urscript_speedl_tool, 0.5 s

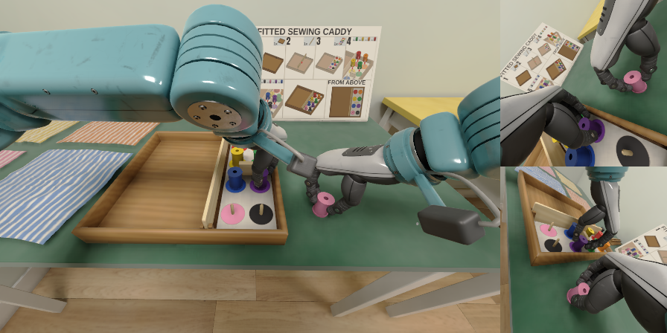R 135 253 185, 0 100 -1, -57 0 82, 19, tips 15 30 124, 22 62 125, 4 65 125. L 27 233 238, -7 100 4, -50 0 -86, 25, tips 16 -25 125, 21 -65 125, 4 -66 126. Base. Head 0 42. Camera 1068, 0 67 74, 100 0 0

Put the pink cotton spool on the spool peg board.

speedl(in_tool([0.000, 0.000, 0.000, 0.00, 0.00, 0.00]), a=5) # right
rq_move(243) # right
set_thumb([0.000, 0.000, 0.000]) # right
set_index([0.000, 0.000, 0.000]) # right
set_middle([0.000, 0.000, 0.000]) # right
speedl(in_tool([0.000, 0.000, -0.002, 0.00, 0.00, 0.00]), a=5) # left
rq_move(161) # left
set_thumb([-0.003, 0.004, 0.000]) # left
set_index([0.000, -0.013, 0.002]) # left
set_middle([0.000, -0.009, -0.002]) # left
set_base([0.000, 0.000, 0.000])
set_head([0.00, 0.00])
